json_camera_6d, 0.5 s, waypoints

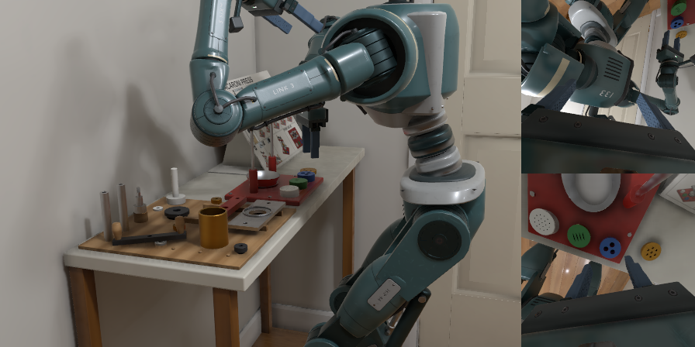R 134 -61 1593, 2 97 26, -24 -25 94, 59. L 80 -299 1207, 75 43 50, -46 -20 87, 110. Base. Camera 455, -3 -97 -26
{"right": {"position": [0.134, -0.061, 1.593], "rotation": [-0.971, 0.084, -0.222, -0.236, -0.246, 0.940], "gripper": 0.059}, "left": {"position": [0.080, -0.299, 1.207], "rotation": [-0.473, 0.880, -0.048, -0.458, -0.199, 0.866], "gripper": 0.110}, "base": [0.000, 0.000, 0.000]}

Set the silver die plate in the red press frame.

{"right": {"position": [0.134, -0.061, 1.593], "rotation": [-0.972, 0.083, -0.222, -0.236, -0.246, 0.940], "gripper": 0.059}, "left": {"position": [0.032, -0.184, 1.280], "rotation": [-0.892, 0.451, 0.019, -0.207, -0.448, 0.870], "gripper": 0.110}, "base": [0.000, 0.000, 0.000]}
